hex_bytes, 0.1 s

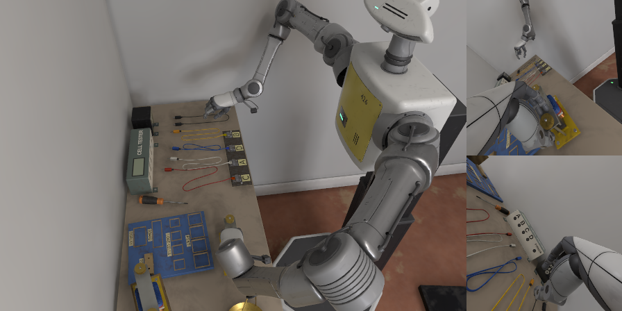R -98 976 1210, -51 84 17, -81 -41 -42, 22, tips 14 24 134, 17 77 135, 7 47 80, -11 43 71. L 8 993 553, 0 100 5, 9 5 -99, 42, tips 14 -22 134, 26 -80 136, 7 -80 135, -11 -43 71. Base. Camera 1109, 0 71 70, 100 0 0

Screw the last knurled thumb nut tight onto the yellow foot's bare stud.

800800800800800800CA98008008008008008008008008008008008008038047FF8027ED757985800800800800800800800800800800800800800800800
